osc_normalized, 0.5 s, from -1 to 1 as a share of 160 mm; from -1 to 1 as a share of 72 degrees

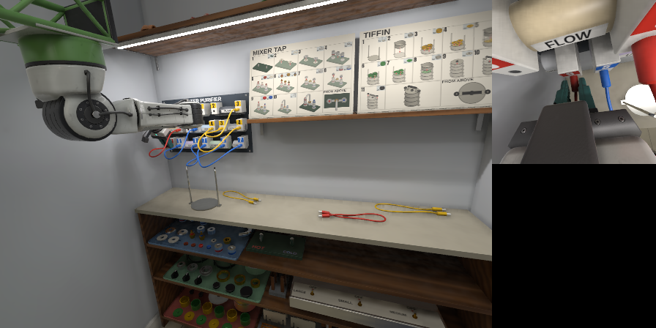R 963 292 289, 59 7 -80, -2 -99 -10, 21. Base. Camera -36 -528 476, 90 34 -26, 33 -94 -7

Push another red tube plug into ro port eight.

[-0.329, -0.112, 0.541, -0.116, 0.057, 0.095, 0.29, 0.000, 0.000, 0.000]
